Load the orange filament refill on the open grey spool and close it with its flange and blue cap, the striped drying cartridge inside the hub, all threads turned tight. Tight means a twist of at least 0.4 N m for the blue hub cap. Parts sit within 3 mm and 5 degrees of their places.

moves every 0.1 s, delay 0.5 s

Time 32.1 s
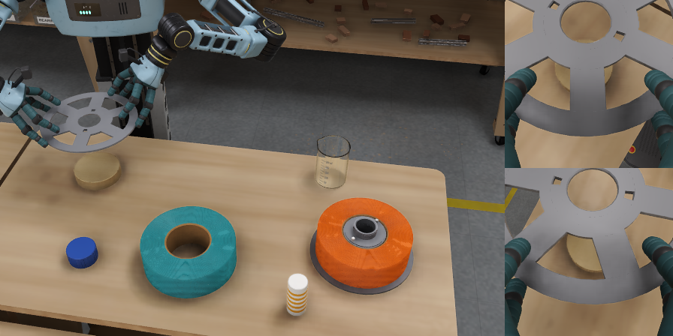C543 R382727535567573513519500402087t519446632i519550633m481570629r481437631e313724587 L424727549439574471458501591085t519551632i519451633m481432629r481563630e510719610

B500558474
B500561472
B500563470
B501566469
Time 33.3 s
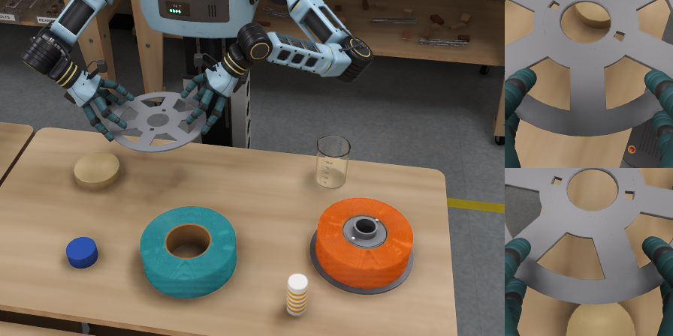C543 R424727540568573498497500400087t519446632i519550633m481570629r481437631e369724606 L468727543434574485479501598085t519551632i519451633m481432629r481563630e566719584

B501570468
B500569468
B500568469
B500566469
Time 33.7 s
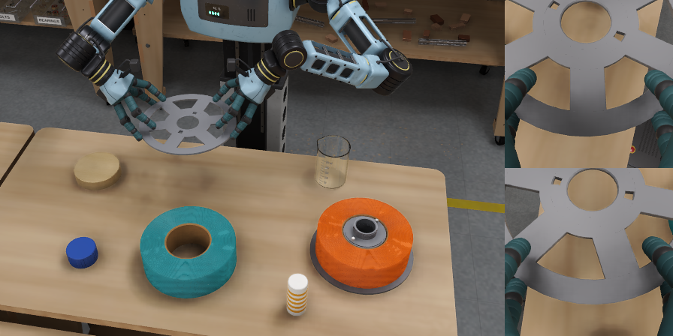C543 R444727539567573490486500401087t519446632i519550633m481570629r481437631e400724610 L489727537433574493490501599085t519551632i519451633m481432629r481563630e593719565

B501563471
B501560472
B500557474
B500554475
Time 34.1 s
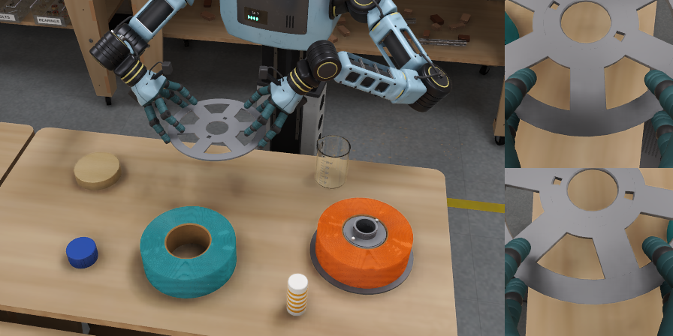C543 R460727536566574485478500403087t519446632i519550633m481570629r481437631e418724611 L504727531432574498498501600085t519551632i519451633m481432629r481563630e607719553

B500551476
B500547478
B500543480
B500539482
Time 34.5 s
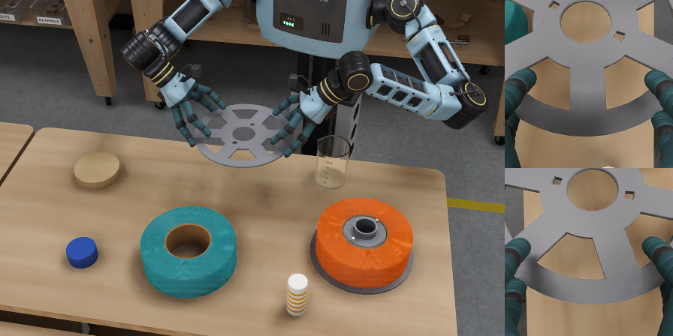C543 R476727532564574479469500405087t519446632i519550633m481570629r481437631e440724611 L520727523432574504507501600085t519551632i519451633m481432629r481563630e624719536

B500535484
B500530486
B500525489
B499520491
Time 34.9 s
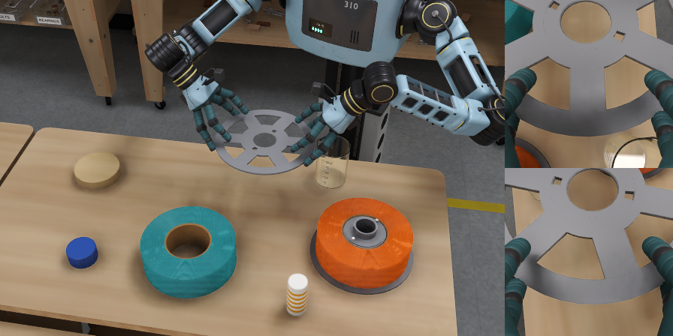C543 R488727528563574475463500407087t519446632i519550633m481570629r481437631e458724609 L531727516433574509514501599085t519551632i519451633m481432629r481563630e636719522

B499515493
B500510495
hold
hold
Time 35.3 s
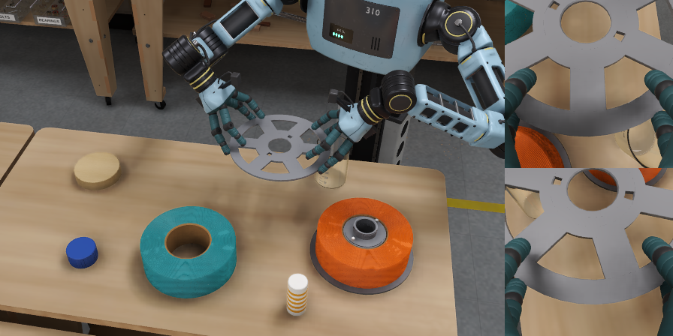C543 R497727524562574472458500409087t519446632i519550633m481570629r481437631e471724607 L539727511433574512518501598085t519551632i519451633m481432629r481563630e644719511

hold
hold
hold
hold
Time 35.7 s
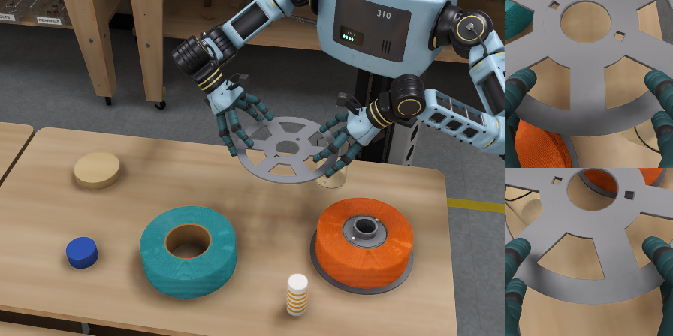C543 R501727523561574470456500410087t519446632i519550633m481570629r481437631e476724606 L543727508434574513521501598085t519551632i519451633m481432629r481563630e648719506

hold
hold
hold
hold
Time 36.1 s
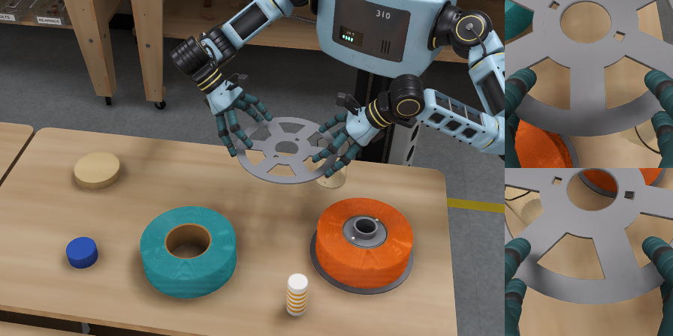C543 R500727523561573470456500410087t519446632i519550633m481570629r481437631e476724606 L542727508434574513521501598085t519551632i519451633m481432629r481563630e648719506

R500500501500502499500 L495500501501502501500
R499501499500503499500 L493501497501503501500
R506503492500504500500 L500503489500504501500
R517505483 L511505481500504500500
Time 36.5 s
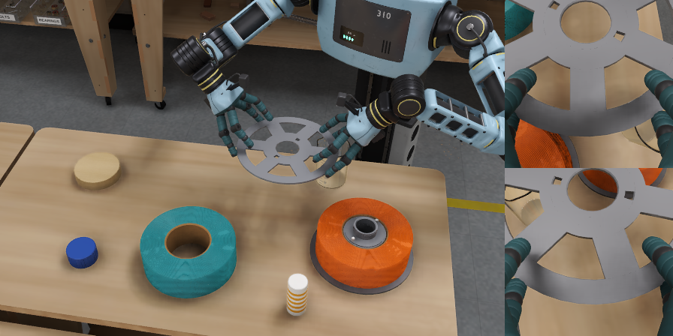C543 R500727523561574470456500410087t519446632i519550633m481570629r481437631e476724606 L542727508434574513521501598085t519551632i519451633m481432629r481563630e648719506

R529506475499503500500 L523506473500504500500
R536506470499504499500 L530507468
R539507467499504499500 L533508465500504501500
R540508466499504499500 L533509464500504501500
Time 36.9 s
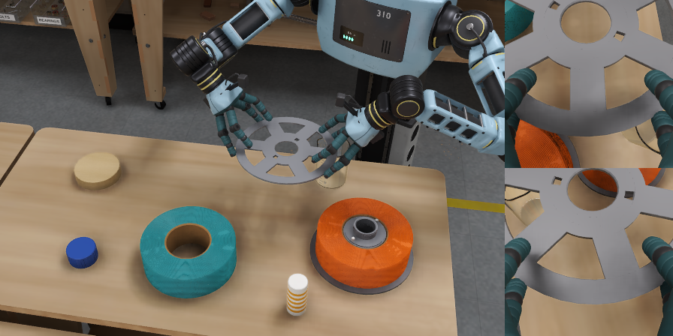C543 R500727523561573470455500411087t519446632i519550633m481570629r481437631e476724606 L542727508434573515522500598085t519551632i519451633m481432629r481563630e647719506

R539509466499504500500 L532510464500504501500
R538510467499504500500e523502473 L531510464500504500500
R538511467499504500500 L531511464500504500500
R539511467499504499500 L532512465500504500500
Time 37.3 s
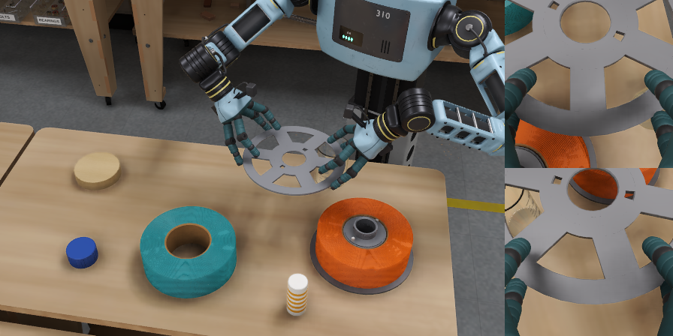C543 R506729516559574468452500412087t519447632i519550633m481570629r481437631e479724602 L547729499435574517526500597085t519551632i519451633m481432629r481563630e652718507

R539513467499504499500 L532513465500504501500
R538513468499504499500 L531514466
R534513471 L527514469500503500500
R531512475499503500500 L524513473500503500500
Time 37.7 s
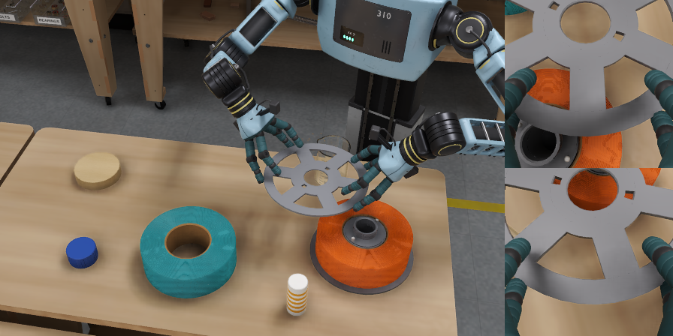C543 R518733505558574466449501414087t519447632i519550633m481570629r481437631e485724593 L559732486435573520529500596085t519551632i519451633m481432628r481563630e659715509

R525511480499503500500 L519511479
R520509484 L514509484499502500500
R513505490 L507505492
L502502498
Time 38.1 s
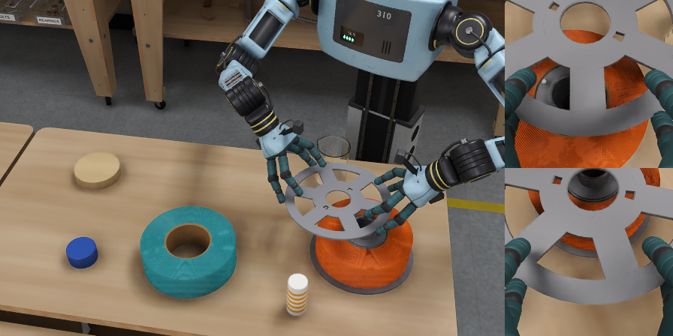C543 R530737493557574464445501416087t519447632i519550633m481570629r481437631e492724585 L570737473436573523533500594085t519551632i519451633m481432628r481563630e661714510

L499500502500501500500
hold
hold
R503499501
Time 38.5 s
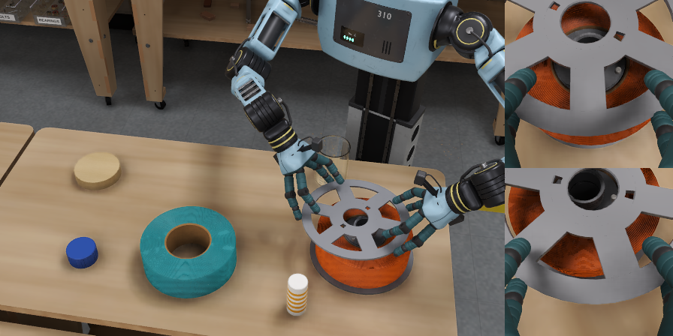C543 R538741485556574462443501418087t519447632i519550633m481571629r481437631e498722579 L578741464436573524535500594085t519551632i519451633m481432629r481563630e660714509

hold
hold
hold
hold
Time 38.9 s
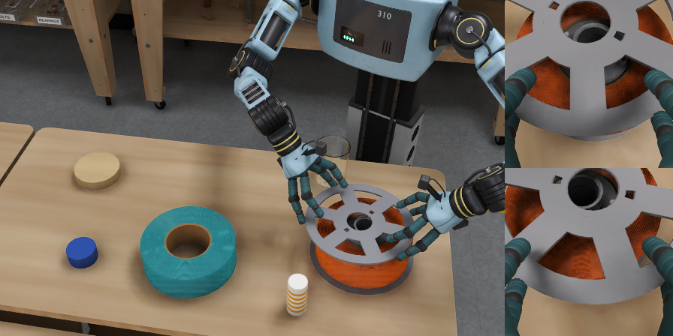C543 R539742484555574462443500418087t519447632i519550633m481571629r481437631e500722579 L579742462437574524536500593085t519551632i519451633m481432629r481563630e660714509

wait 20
R503498501 L498499504
R507499502 L503500505
R512500503 L507500506500500501500
R514503503 L509503507
R513506503 L509507506
R509511502499500499500 L505512505
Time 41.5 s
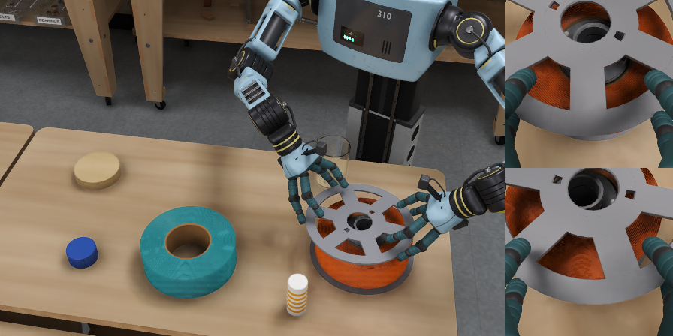C543 R540742484555574462443500418087t519447632i519550633m481571629r481437631e500722579 L579742462437574524536500593085t519551632i519451633m481432629r481563630e660714509

R506514501 L501515504
R503515501e507508502 L498515504
R502513501 L497514504
R502510501 L498511504
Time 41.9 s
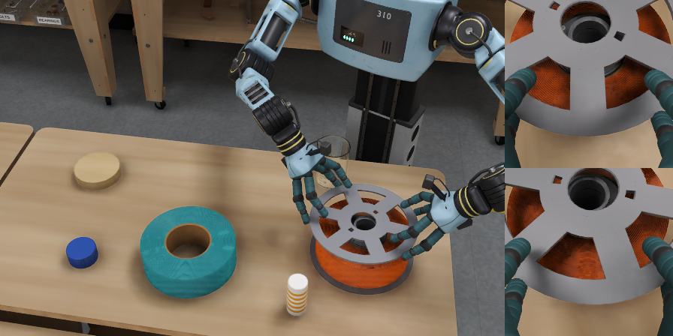C543 R542743485555574462443500418087t519447632i519550633m481571629r481437631e500723579 L582742463437574524536500593085t519551632i519451633m481432629r481563630e662714510

R502508501 L498508503
R500505502t500496499i500505499m500495502r500505501 L500504502t500505500i500494499m500512504r500493502
R497502503t500488497i500515497m500498500r500497499 L503502501t500514498i500485497m500503502r500502500
R495500504t500483496i500520495m500501499r500492497 L505500500t500519496i500479495m500497500r500508498
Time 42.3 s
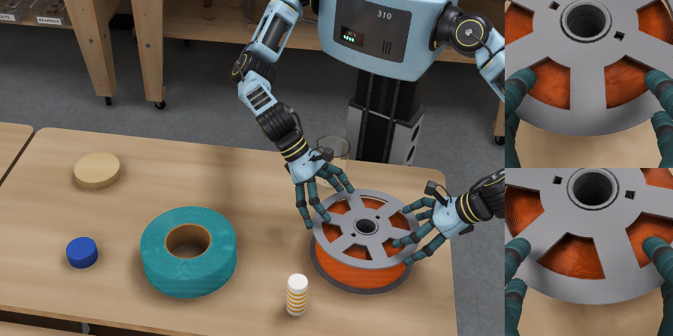C543 R544748485556574462443500418087t519447632i519550633m481571629r481437631e501725580 L583747463437574524536500593085t519551632i519451633m481432629r481563630e664715512

R494500505t500486496i500518495r500491497 L506500499t500516496i500482495m500495499r500509498
R495499504t500492498 L505499499
Lt500503499
Rm500501500
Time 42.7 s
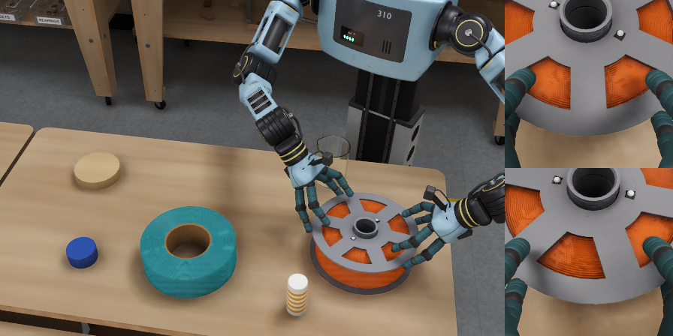C543 R543750485556573461443500418091t519445632i519552633m481571629r481437631e502727581 L583750463436573524536500593089t519554632i519449633m481432629r481563630e664715512

R499500502
hold
hold
hold
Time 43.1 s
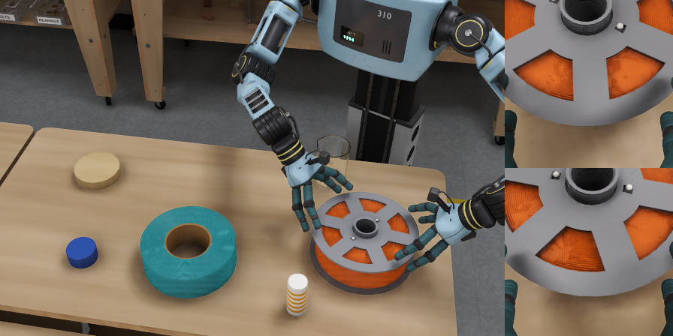C543 R542750486556573461443500418112t519429628i519571628m481571628r481429628e501727582 L585750463436573524536500593112t519571628i519430628m481429628r481571628e664715512

hold
L499499503
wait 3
R497494504 L501493500500499500500
R493490506500502500500 L502487498500498500500
R489486509499505500500 L497479494500495500500
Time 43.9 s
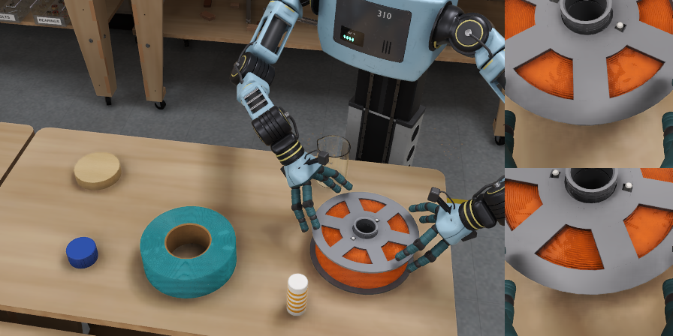C543 R542751486556573461443500418112t519428628i519572628m481572628r481428628e501727582 L585750463436573524536500593112t519572628i519429628m481428628r481572628e664715512

R486485511499509500500t500506503i500495503m500494503r500507503 L489475491500491500500t500494503i500505503m500508503r500492503
R483485514499513499500t500512503i500489503m500488503r500513503 L475473487500486501500t500488503i500511503m500514503r500486503
R482487515499517499500t500512503i500489503m500488503 L463474484500482501500t500488503i500512503
R481488517499520498500t500512501i500490502m500490502r500510502 L453478481500479502500t500488501i500510501m500511501r500489501
R481490517499522498500t500512500i500486501m500487501r500513501e490514523 L447483480500477502500t500488500i500513500m500512500r500488500
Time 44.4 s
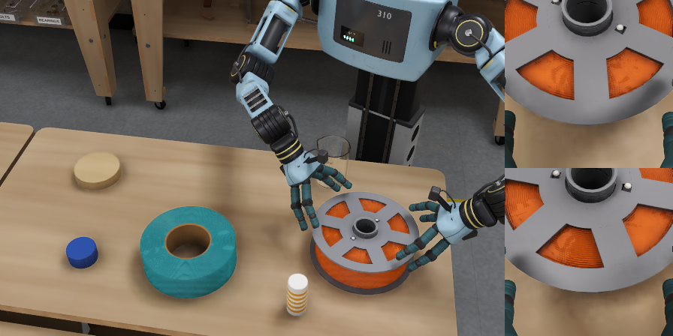C543 R540749487555573461442500419112t519428628i519572628m481572628r481428628e499727583 L585748462436573524535500594112t519572628i519429628m481428628r481572628e664714512

R482491517499522499500t500502500i500495501m500495501r500505501 L443488478499476502500t500489500i500512500m500512500r500488500
R483491516499521499500t500504501i500490502m500490502r500510502 L442491478499476502500t500489500i500512500m500511500r500488500
R485492514499518500500t500503500i500496500m500497500r500503500 L441494477499476502500t500499500i500502500m500502500r500498500
R487494512499514500500t500504499i500497499m500498499r500502499 L441496478499476502500t500495500i500508501m500507501r500493501
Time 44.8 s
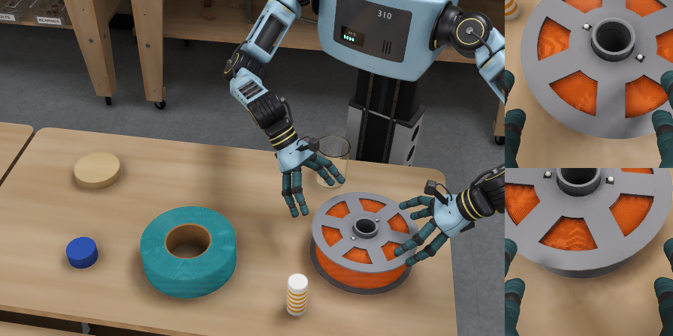C543 R536745490550573453432500427109t519438631i519564630m481563631r481438631e495729588 L579741458433573515522500598109t519562631i519437631m481439631r481562631e661714510

R492496508499509500500t500502499 L440498478499476502500t500499500i500502500m500501500r500498500
Rt500499499i500502499m500502499r500498499 L440499478499476501500t500495500i500508500m500507500r500492500
Rt500504500i500494500m500495500r500505500 L441500478498476501500t500498499i500503499m500502499r500498499
Rt500501500i500498500m500498500r500502500 L445501479498477501500t500497500i500504500m500504500r500497500
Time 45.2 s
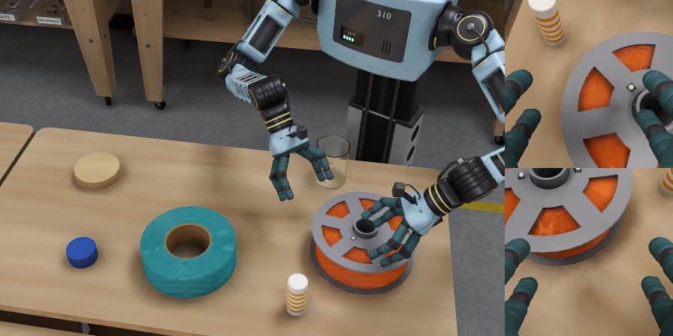C543 R529741495537571441415500447092t519446632i519554632m481554632r481447632e491734596 L560736450430572497496500600082t519548631i519450631m481451631r481549631e650715505

Rt500504501i500494501m500495501r500505501 L452501482498480501500t500500499i500500499m500499500r500501500
Rt500499500i500501500m500500499r500499500 L461501486498484501500t500501500i500499500m500499500
L476500492498490501500t500501500i500499500
Rt500498500m500501500 L488500498
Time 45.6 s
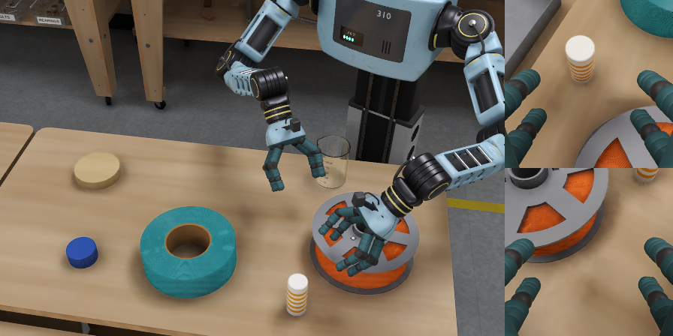C543 R526740498529571435409499459085t519450631i519551631m481552631r481449631e490735599 L541735441432571479469499595074t519545631i519455631m481455632r481544631e634715502

Rm500501500 L498500500499498500500
hold
hold
L500499502
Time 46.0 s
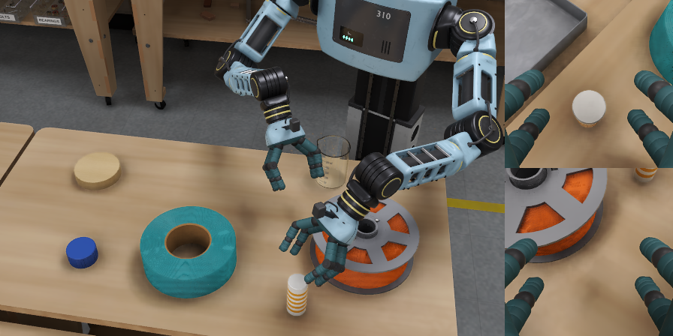C543 R525740498529571435409500459079t519452631i519547632m481548632r481452632e490735599 L524736434439570463448499585070t519543631i519457631m481457631r481543631e617712501

L500504502t500490500i500505500m500510500r500495500
L501512501
L502519501t500495500i500505500m500505500
L502523501t500496500i500505500m500504500r500495500
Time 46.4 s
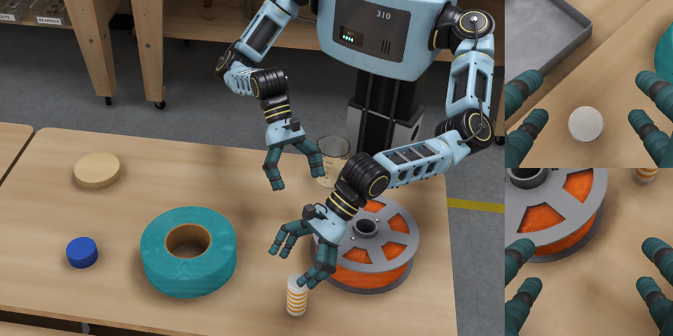C543 R526740498529571435409500459083t519450631i519549631m481550631r481450631e490735599 L521736433440569460444500583071t519544631i519457631m481457631r481543631e613711502

L502522501t500488500i500512500m500512500r500488500
L501517501t500488500i500512500r500488500
L501511502t500488500i500512500m500512500r500488500
Lt500489500i500512500m500513500r500487500
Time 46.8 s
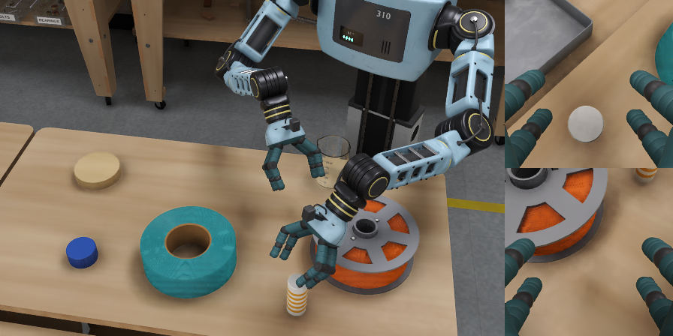C543 R526740498529571435409500459083t519450631i519549631m481550631r481450631e490735599 L521737433440569460444500583062t519537631i519459631m481462631r481540631e613712502

Lt500495500i500512500m500503500r500488500
Lt500495500i500507500m500500499r500500499
R500500501 Lt500497500i500505500
Lt500498499i500502499m500508498r500493498
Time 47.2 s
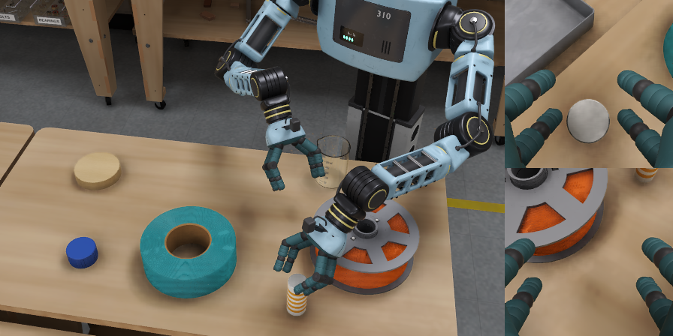C543 R526740498529571435409500459083t519450631i519549631m481550631r481450631e490735599 L521745432440569460444500583039t519526631i519470631m481473632r481529631e614714503

L500497501t500495498i500508497m500515497r500485497
L501492501t500491496i500514494m500521494r500478494e496500501
L502484503t500489496i500517493m500525492r500475492
L505475506t500492497i500512495
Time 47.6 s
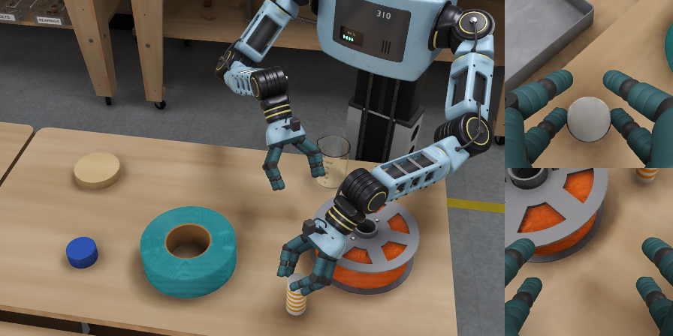C543 R526740498529571435409500459083t519450631i519549631m481550631r481450631e490735599 L521746433440569459444500583020t519518631i519481631m481473632r481526632e614715503

L509465511
L515458516t500501500i500501500m500520493r500480493
L522454522t500507503i500491504m500510498r500490498
L529453529i500490504m500509498r500491498
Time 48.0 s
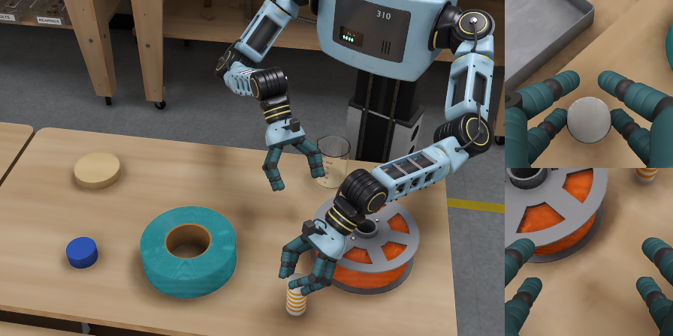C543 R526740498529571435409500459083t519450631i519549631m481550631r481450631e490735599 L521746432440569460444500583009t519513629i519487629m481475632r481525632e614715503

L535456535t500504501i500494502m500512497r500488497
L539463540t500496498i500505498m500520494r500480494
L543473543t500491496i500512494m500525491r500475491
L545484546501500500500e549503508
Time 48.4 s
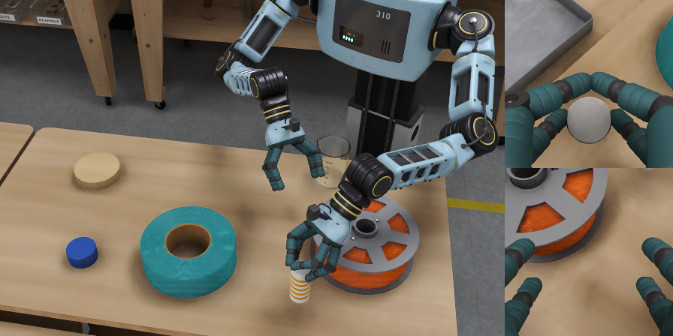C543 R526740498529571435409500459083t519450631i519549631m481550631r481450631e490735599 L523736435440569459444500583000t519508628i519495626m481476632r481525632e617713502

L546493547t500496498e551504512
L545502546t500501500i500501500m500520493r500480493
L541507543t500507503i500491504m500510498r500490498
L535509537t500507503i500490504m500509498r500491498
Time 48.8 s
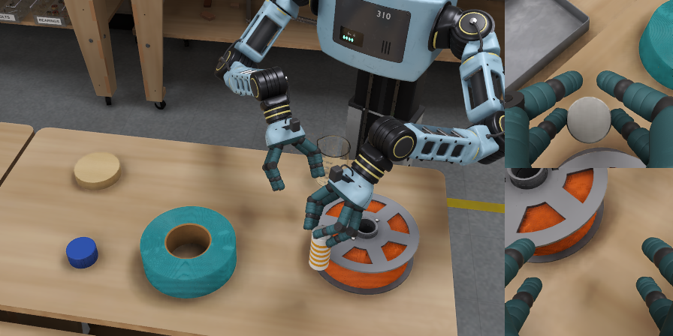C543 R526740498529571435409500458083t519450631i519549631m481550631r481450631e490735599 L534721445440569459444501583008t519513629i519488629m481475632r481525632e630712500

L525508527t500504502i500494503m500512497r500488497
L514505516t500496499i500505498m500520494r500480494
Lt500491496i500512494m500525491r500475491
hold
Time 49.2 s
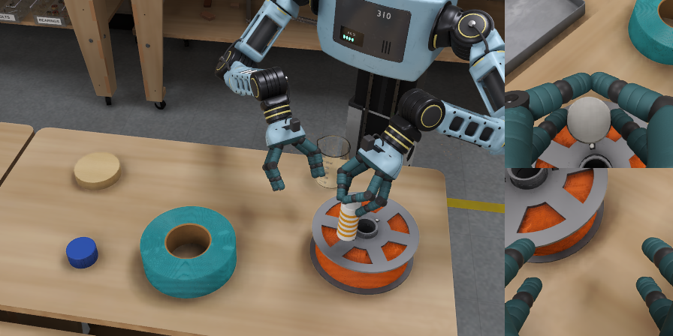C543 R526740498529571435409500458083t519450631i519549631m481550631r481450631e490735599 L550718460440568459443500582000t519508627i519495626m481476632r481525632e648713504

Li500507497
Lt500501500i500500501m500520493r500480493
Lt500507503i500491504m500510498r500490498
Lt500507503i500490504m500509498r500491498
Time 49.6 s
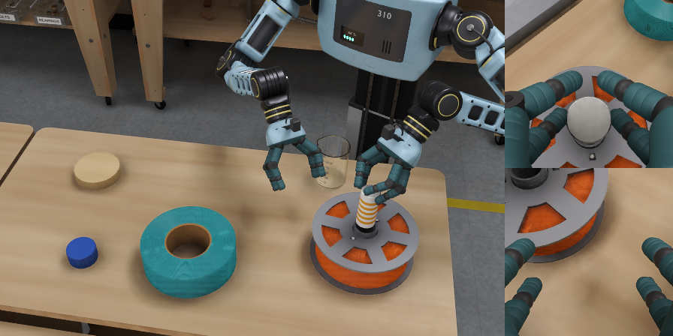C543 R526740498529571435409500459083t519450631i519549631m481550631r481450631e490735599 L559720469440569459444500583009t519513630i519488629m481475632r481525632e661711508

Lt500504502i500494502m500512497r500488497
L500499501t500496498i500505497m500520493r500480493
Lt500491496i500512494m500525491r500475491
hold
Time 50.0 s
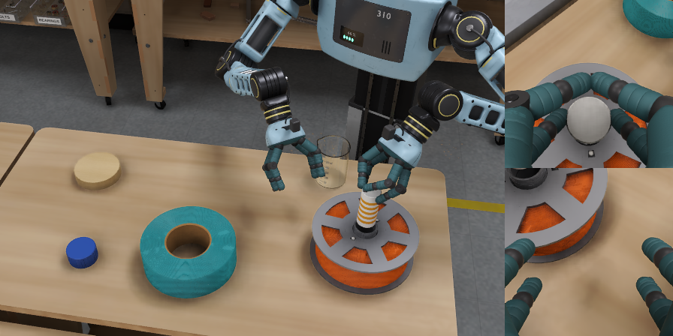C543 R526740498529571435409500459083t519450631i519549631m481550631r481450631e490735599 L560721470440569460444500583000t519508627i519494626m481475632r481525632e662711509

Lt500496498i500507497
Lt500500501i500500501m500520493r500480493
Lt500507503i500491504m500510498r500490498
Lt500507503i500490504m500509498r500491498
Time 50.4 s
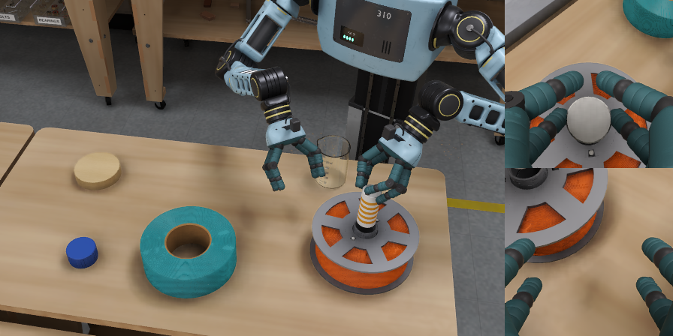C543 R526740498529571435409500459083t519450631i519549631m481550631r481450631e490735599 L560721470440569460444500583005t519511629i519490628m481475632r481525632e662711509

L500502502t500504501i500494502m500512497r500488497
L500507502499500500500t500496498i500505497m500520493r500480493
L500512502t500491496i500513494m500525491r500475491
L501517502i500512495
L500521502t500496498i500507497
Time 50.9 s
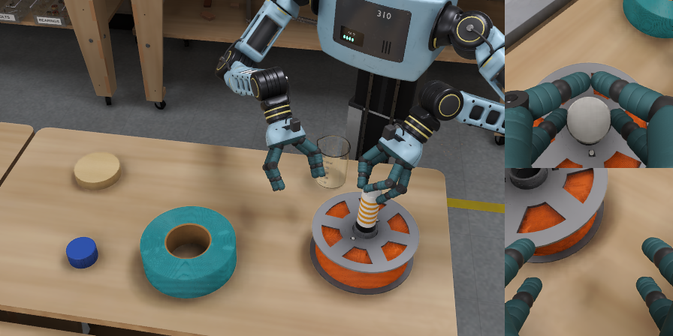C543 R526740498529571435409500459083t519450631i519549631m481550631r481450631e490735599 L560720470440569460444500583003t519511629i519491628m481475632r481525632e662711509

L500526502t500500501i500500501m500520493r500480493
L500529502t500507503i500491504m500510498r500490498
L500531502i500490504m500509498r500491498
L500530502t500504501i500494502m500512497r500488497
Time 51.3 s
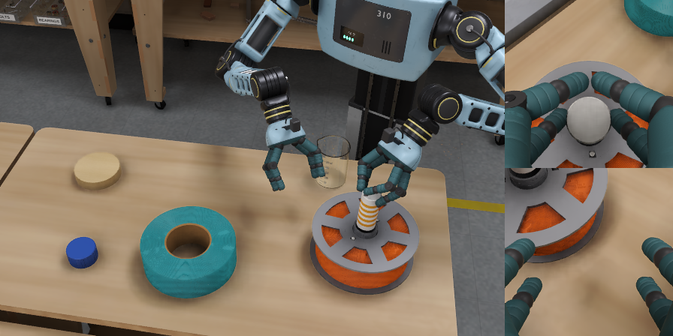C543 R526740498529571435409500459083t519450631i519549631m481550631r481450631e490735599 L560723470440569459444500583000t519508627i519494626m481475632r481525632e662711509

L500528502t500496498i500505498m500520494r500480494
L500521502t500491496i500512494m500525491r500475491
L500516502t500493497i500511495r500476491
Lt500502500i500500499m500517494r500483494
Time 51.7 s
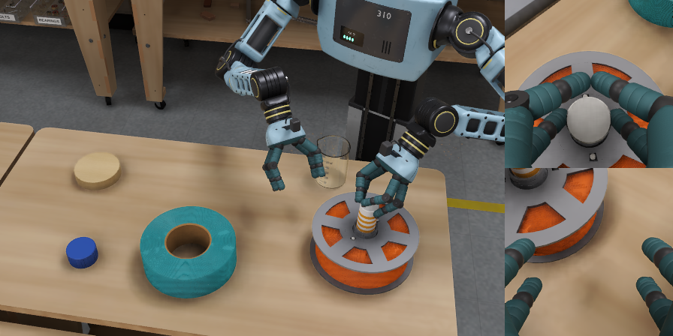C543 R526740498529571435409500459083t519450631i519549631m481550631r481450631e490735599 L560732470440569459444500583003t519511629i519492628m481475632r481525632e664713511

Lt500516503i500484504m500503498r500497498
Lt500524504i500474505m500493499r500507499
Lt500521503i500475504m500492499r500508499
Lm500492499r500509500
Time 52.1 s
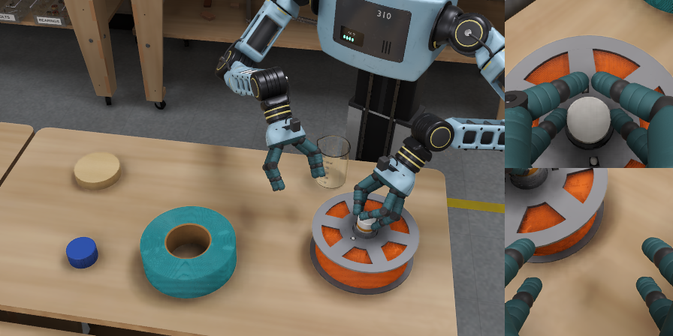C543 R526740498529571435409500459083t519450631i519549631m481550631r481450631e490735599 L560741470440569459444500583000t519508627i519494626m481475632r481525632e665715513

Lm500496500r500505500
Lr500502500
hold
Lr500499500
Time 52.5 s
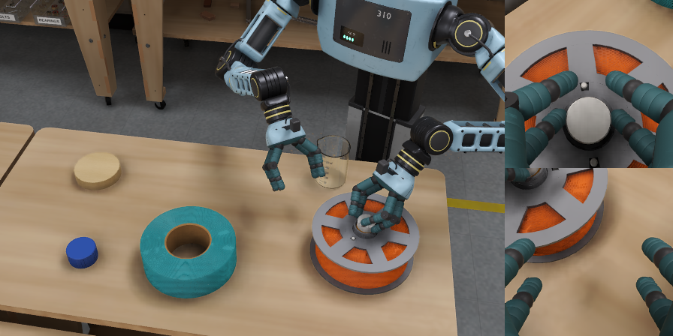C543 R526740498529571435409500459083t519450631i519549631m481550631r481450631e490735599 L560743470440569459444500583030t519525631i519479630m481472631r481527631e666715513

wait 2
R500490502 L500494502
R500480502 L500489502
R500472501 L500482501
R500472501 L500479501
R500479501 L500477501
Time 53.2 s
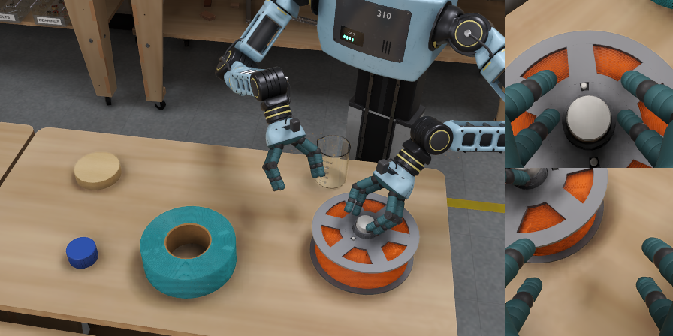C543 R526740498529571435409500459083t519450631i519549631m481550631r481450631e490735599 L560743470440569459444500583049t519533631i519467631m481467631r481533631e666715513

R500489502 L500478502
L500484502
hold
hold
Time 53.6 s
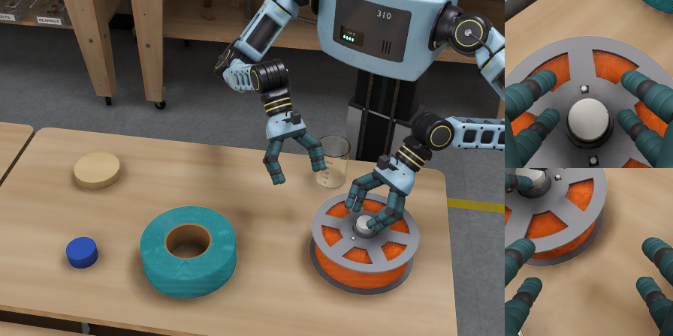C543 R526734498529571435409500459083t519450631i519549631m481550631r481450631e489733597 L560739470440569459444500583049t519533631i519467631m481467631r481533631e665715513

hold
hold
hold
hold
